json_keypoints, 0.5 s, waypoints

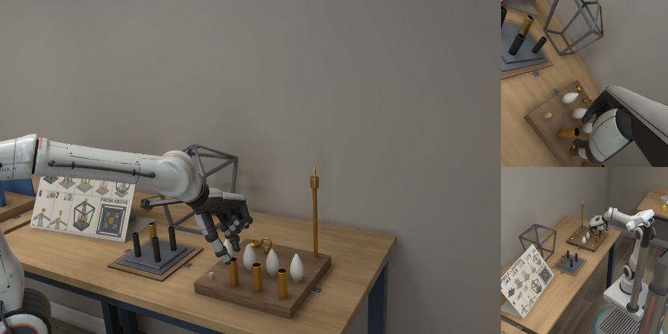R 532 -156 99, 13 -30 -95, 92 40 0, 23, tips 21 36 177, 22 98 178, 9 62 105, -14 57 94, -30 56 85. Base. Camera -231 -965 680, 69 65 -31, 67 -74 -6
{"arm": {"points": [516.1, -120.0, 212.2, 511.9, -164.1, 98.7, 551.5, -147.1, 98.8], "thumb": [21.2, 35.6, 176.5], "index": [21.7, 98.2, 178.1], "middle": [8.9, 61.7, 105.1], "ring": [-13.9, 56.9, 94.0], "little": [-30.0, 55.6, 84.6]}, "base": [0.0, 0.0, 0.000]}

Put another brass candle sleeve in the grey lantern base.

{"arm": {"points": [517.6, -120.2, 179.3, 519.2, -161.9, 65.7, 547.4, -149.7, 65.8], "thumb": [21.4, 44.1, 176.5], "index": [21.7, 88.9, 178.2], "middle": [8.8, 61.9, 105.4], "ring": [-14.0, 57.1, 92.8], "little": [-30.2, 56.1, 84.0]}, "base": [-0.1, -0.2, 0.000]}
